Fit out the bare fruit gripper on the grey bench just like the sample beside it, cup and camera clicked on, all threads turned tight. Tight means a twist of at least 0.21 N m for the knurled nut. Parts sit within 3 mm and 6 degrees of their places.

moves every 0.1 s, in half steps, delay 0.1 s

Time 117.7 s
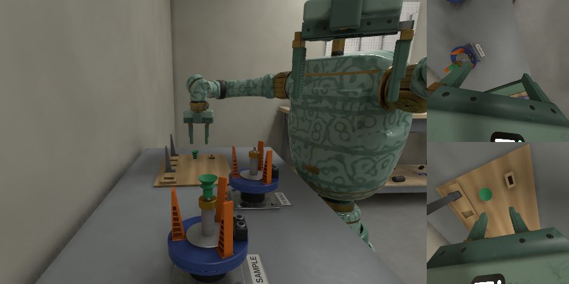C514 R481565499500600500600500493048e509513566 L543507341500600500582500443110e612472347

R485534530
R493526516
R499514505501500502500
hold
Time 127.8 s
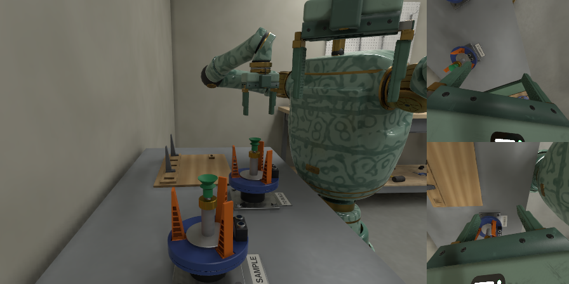C514 R535528456500600500597500526080e497497514 L543507341500600500582500443110e613472347

hold
hold
hold
hold
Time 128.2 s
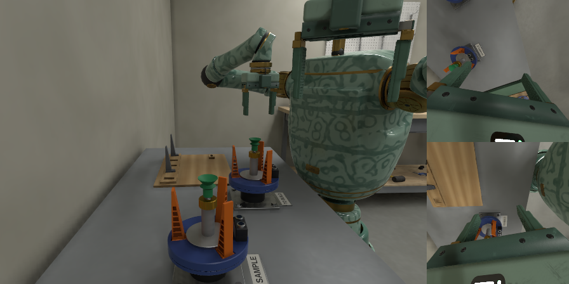C514 R535528456500600500597500526080e497497514 L543507341500600500582500443110e613472347

done
